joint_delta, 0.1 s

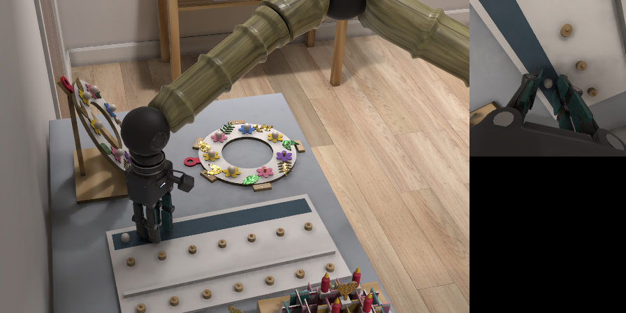R joints 111 24 57 81 114 71 -108, 867 -94 33, 0 -1 -100, 42 91 -1, 30. Torso joints 501. Camera 617 842 961, 8 -78 -62, -99 -11 1

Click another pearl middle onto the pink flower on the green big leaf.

R498500500500498497501500
